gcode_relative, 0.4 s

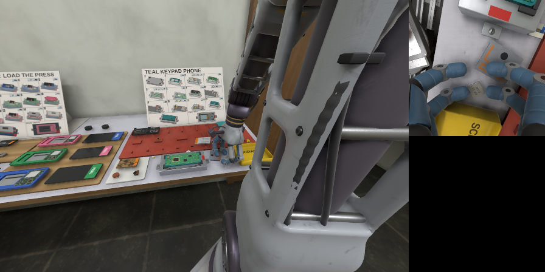R 555 -176 3, 4 17 -98, 97 -23 0, 23, tips 18 -20 131, 18 20 131, -18 20 130, -18 -19 131. Base. Head -41 34. Camera 313 132 368, 63 -54 -56, -66 -76 0

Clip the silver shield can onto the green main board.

G91 G1 X0.1 Y-0.2 Z-0.7 A0.0 B0.0 C0.0 S12.7
M100 (thumb) 0.0 5.9 0.0
M100 (index) 0.0 -5.3 0.1
M100 (middle) 0.0 -5.1 0.1
M100 (ring) 0.0 5.5 -0.5
